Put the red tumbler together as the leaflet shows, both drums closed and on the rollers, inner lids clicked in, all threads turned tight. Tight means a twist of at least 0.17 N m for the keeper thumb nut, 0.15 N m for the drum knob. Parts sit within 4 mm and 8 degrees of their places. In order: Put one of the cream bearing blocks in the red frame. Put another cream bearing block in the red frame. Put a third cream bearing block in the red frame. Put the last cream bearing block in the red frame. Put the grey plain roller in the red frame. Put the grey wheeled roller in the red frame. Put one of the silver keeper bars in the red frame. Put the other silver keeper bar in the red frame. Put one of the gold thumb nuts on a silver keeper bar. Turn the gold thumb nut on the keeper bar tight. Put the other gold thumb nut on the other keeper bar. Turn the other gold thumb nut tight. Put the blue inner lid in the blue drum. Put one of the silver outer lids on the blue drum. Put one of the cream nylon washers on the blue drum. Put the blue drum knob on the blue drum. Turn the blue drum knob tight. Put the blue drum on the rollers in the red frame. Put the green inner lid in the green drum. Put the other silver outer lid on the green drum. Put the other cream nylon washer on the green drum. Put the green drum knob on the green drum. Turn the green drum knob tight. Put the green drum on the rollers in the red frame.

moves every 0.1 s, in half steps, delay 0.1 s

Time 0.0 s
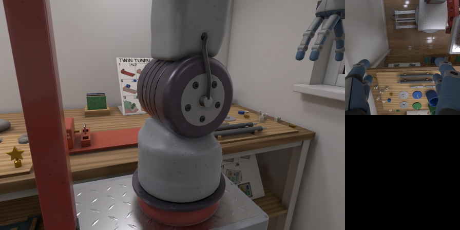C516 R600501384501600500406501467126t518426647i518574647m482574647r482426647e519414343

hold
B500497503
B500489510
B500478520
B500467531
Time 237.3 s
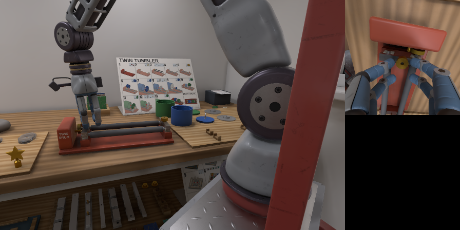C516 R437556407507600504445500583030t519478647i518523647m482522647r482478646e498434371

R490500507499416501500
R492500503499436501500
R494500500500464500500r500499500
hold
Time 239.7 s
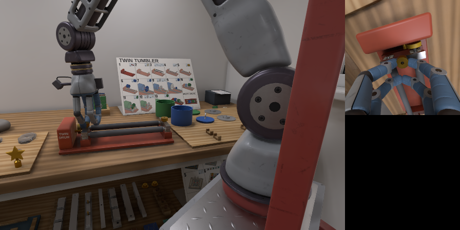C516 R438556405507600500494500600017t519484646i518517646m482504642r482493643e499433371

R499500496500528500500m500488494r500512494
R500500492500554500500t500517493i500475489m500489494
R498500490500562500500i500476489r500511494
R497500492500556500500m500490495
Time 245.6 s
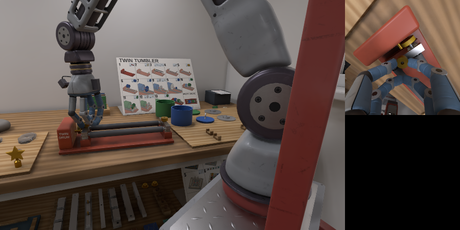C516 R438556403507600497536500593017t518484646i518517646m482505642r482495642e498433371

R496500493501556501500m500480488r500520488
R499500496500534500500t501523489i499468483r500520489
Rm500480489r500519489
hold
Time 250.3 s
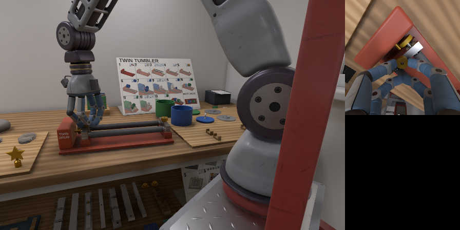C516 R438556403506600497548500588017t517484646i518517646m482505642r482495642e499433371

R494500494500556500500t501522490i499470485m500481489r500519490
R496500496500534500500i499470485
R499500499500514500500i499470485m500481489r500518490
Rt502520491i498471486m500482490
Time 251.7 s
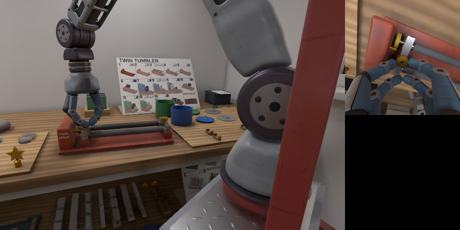C516 R437554401505600494578500563024t517480646i518520646m482508643r482491643e499433371

R519468512t501498501i500502501m500512503r500489503
R541466524
R571468542499500499500i500499500m500505501r500495501
R595476557497500497500
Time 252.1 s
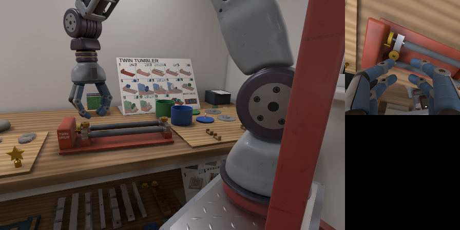C516 R443547405504600494578500563030t518477647i518523647m482520646r482480646e505430370

R608482567497500497500
R613486568497498497500
R614492566497498497500
R614496566
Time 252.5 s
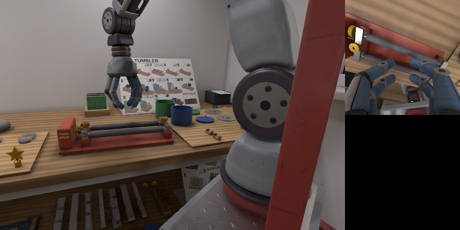C516 R467543419506600492577501564029t518477647i518523647m482522646r482478646e518425372

R615498568499498496500
R615500568
R614502569499500496500
R614504569497500497500
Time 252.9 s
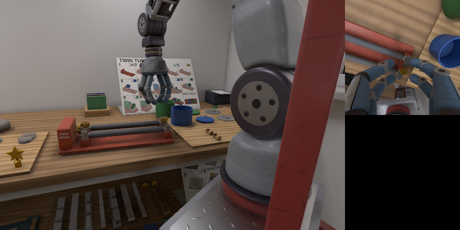C516 R492543434507599491577501564029t518477647i518523647m482522646r482478646e528424376

R614508569497498497500
R615510568499498496500
R613516568
R613520568499498496500
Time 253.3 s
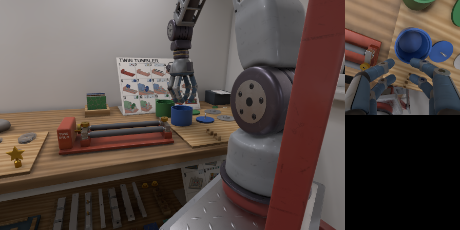C516 R517545449509599488576501564029t518477647i518523647m482522646r482478646e535425384

R607528565
R598536560
R573542546500500497500
R544544529
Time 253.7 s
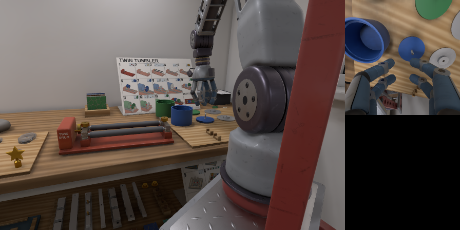C516 R540551462510599487576501565029t518477647i518523647m482522646r482478646e542430395

R519530512
R506510503
hold
hold
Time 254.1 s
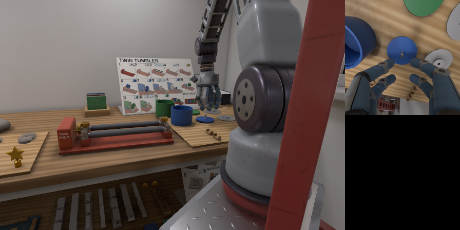C516 R544556464511599487576500565029t518477647i518523647m482522646r482478646e544433401

R499510501t500502500i500498500m500499501r500501501
R499520501t500506500i500495500m500496501r500504501
R499530501
R499532499t500502499i500498499m500498499r500502499
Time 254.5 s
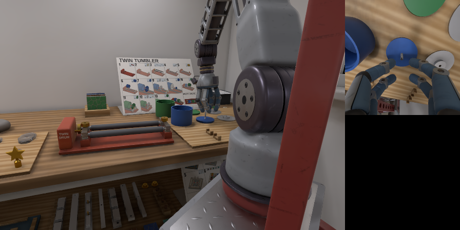C516 R543559465511599487576500565023t518481647i518520647m482520647r482479647e544434402

R499530499t500508497i500489497m500488496r500511496
R500524500t500501500i500499500m500498500r500502500
R500520500t500499501
R500512500
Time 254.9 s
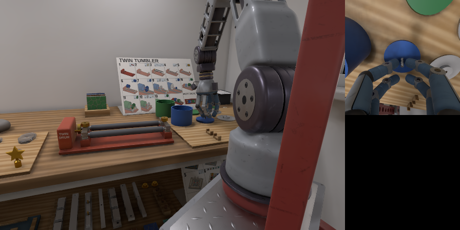C516 R543565464511599487576500565013t518486646i518514645m482514646r482485646e543436406

hold
Rm500501500
R500500500
hold
Rt500502500i500499500m500498500r500502500
Rt500505500i500496500m500495500r500505500
Rt500505500m500495500r500505500
Rt500505500i500496500m500495500r500505500
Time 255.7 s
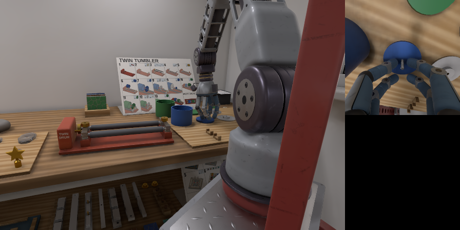C516 R543566464511599487576500565015t518485647i518516646m482515647r482485647e543437407

Rt500505500i500496500m500495500r500506500
Rt500505500i500496500m500495500r500506500
Rt500505500i500496500m500494500r500506500
Ri500499500m500497500r500502500
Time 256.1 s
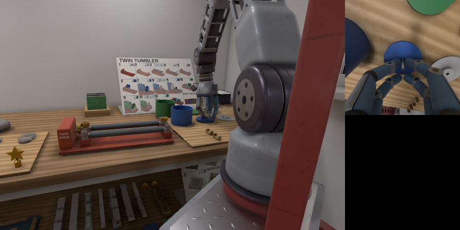C516 R543566464511599487576500565004t518491647i518511646m482509647r482491647e543437407

Rt500504498i500495498m500495497r500505497
Rt500506496i500489495m500491495r500510495
Rt500508495i500486493m500488493r500513493
R500492500i500487494
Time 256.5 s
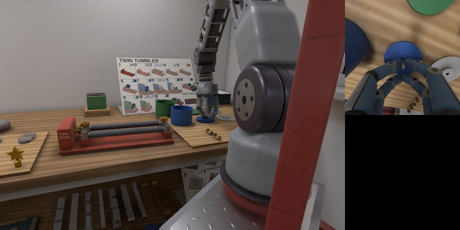C516 R543566464511599487576500565001t518493646i518510646m482506646r482494646e543437407

R500484500t500507497i500489496m500490496r500510495
R500474500t500505499i500494498m500494498r500506498
R500468500t500504499i500495498m500496498r500505498
R499454499i500495498m500495498
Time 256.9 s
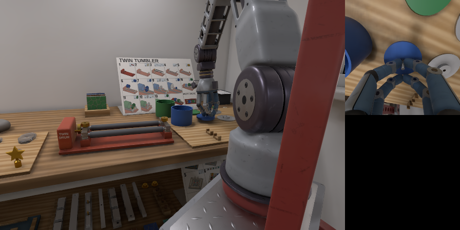C516 R543562464511599487576500565001t518493647i518510646m482506646r482494646e544435405

R496438499
R483422492i500494498m500494498
R467416485t500505497i500492497m500493497r500507497
R447432477t500506497i500491496m500491496r500508496
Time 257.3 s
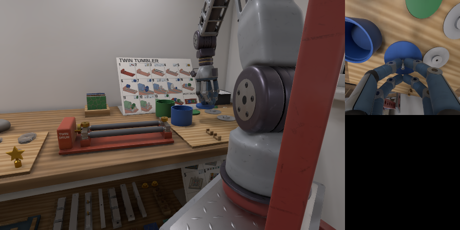C516 R541548463511599487576500565002t518493647i518510646m482507646r482494646e544431397

R433460468t500507497i500489496m500490496r500510496
R420496461t500508497i500488495m500489495r500511495
R420520461t500509496i500487494m500488494r500512494
R437532470
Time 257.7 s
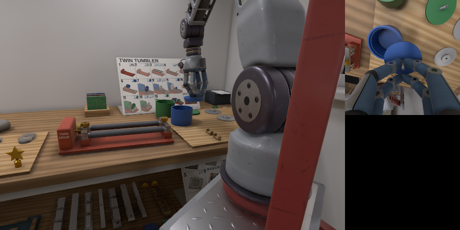C516 R525542456511599487576500565001t518493647i518510646m482506646r482495646e539426389

R460530481
R481520490t500507497i500490496m500490496r500510496
Rt500504498i500494498m500494498r500506498
Ri500495498m500496498r500505498
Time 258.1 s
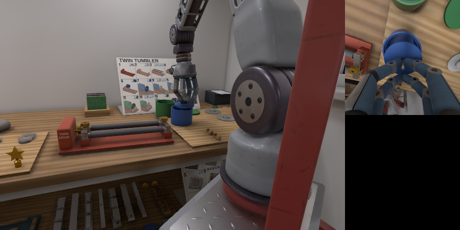C516 R518547452511599487576500565001t518493647i518510646m482506646r482495646e535427389

Rm500495498
Rt500504498
R496502504497500500500
R492502509
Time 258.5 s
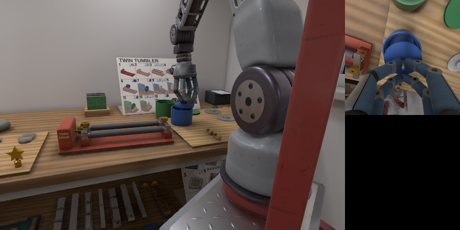C516 R518547452511599487576500565002t518493646i518510646m482507646r482494646e535427389

R490504510497498500500
R492506509
R494510506499500499500
R497508500
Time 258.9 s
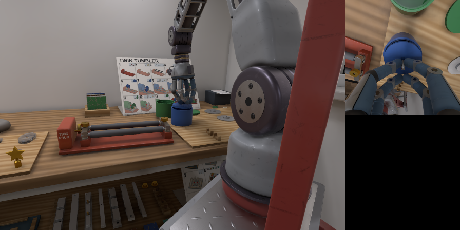C516 R516548454511598485576501566002t518493646i518510646m482507646r482494646e534429392

R500508500
R500510500
R500512500
R500508500
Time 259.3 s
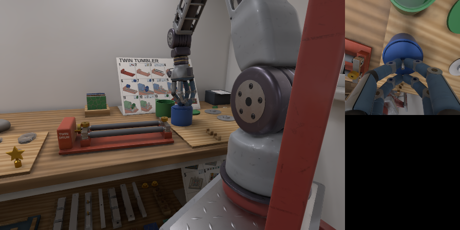C516 R516550454512598485576501565002t518493646i518510646m482507646r482494646e533430394

R500504500
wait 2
R500510500
R500518500
R500524500i500494498
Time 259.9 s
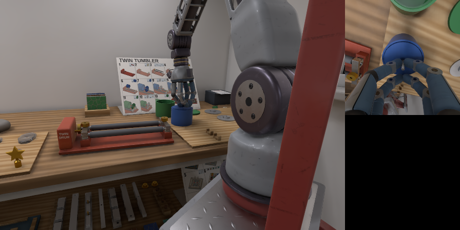C516 R516551454512598485576501565001t518493646i518510646m482507646r482494646e533430394

R500530500t500505498i500492498m500493497r500507497
R500534500t501506498i500491497m500491496r500508496
R500536500t501507498i500490497m500490495r500510495
Rt501508498i500489497m500489495r500511495
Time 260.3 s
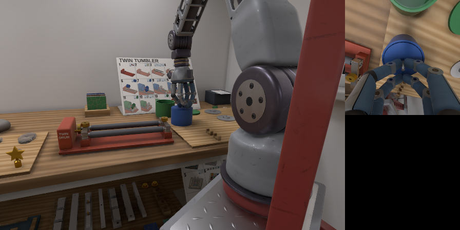C516 R516552454510599486576501565001t518493645i518510645m482507646r482494646e533430394

R500532500i500487496m500488494r500512494
R501522499
R501512499t501508497
R501504499t501508497
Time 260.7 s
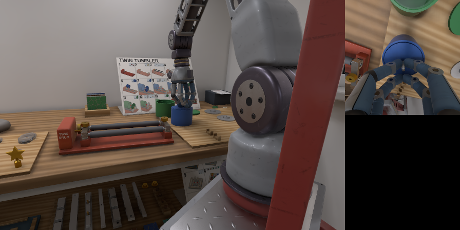C516 R516552454510599487576501566001t517493645i518510645m482506646r482495646e533430394

R500500500
R500498500
hold
Rt500506498i500492497m500492497r500508497
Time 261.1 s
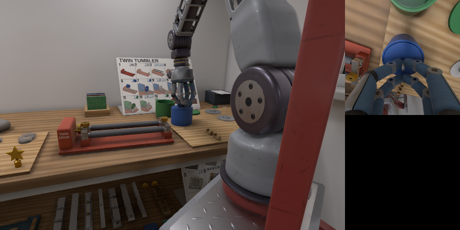C516 R516551454511598485576501565000t518493646i518509646m482506646r482495646e533430394

Rt500504499i500495498m500495498r500504498
Rt500503499i500496499m500496499r500503499
Rt500501499i500498499m500498499r500502499
R500502500500502500500t500500499i500499500m500500499r500501500
Rt500500499i500500499r500500499
R500500500500500500500t500499500i500501500m500501500r500499500
